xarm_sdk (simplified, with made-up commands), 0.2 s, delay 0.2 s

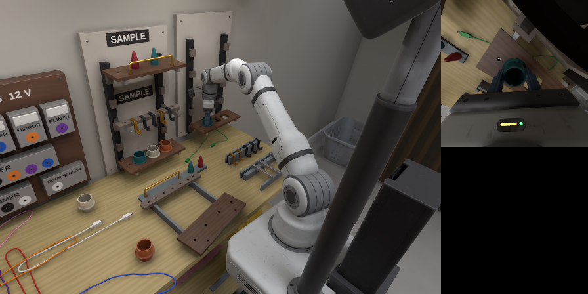R 735 -206 147, 2 0 -100, 76 -64 2, 44. Base. Camera -169 586 793, 59 -59 -55, -67 -74 8
arm.set_servo_cartesian([734.8, -206.2, 146.8, 179.0, -0.9, 49.9])
arm.set_gripper_position(343)
base.move(0.0, 0.0, 0.0)

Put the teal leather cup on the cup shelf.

arm.set_servo_cartesian([734.6, -206.0, 146.3, 179.0, -0.9, 49.9])
arm.set_gripper_position(459)
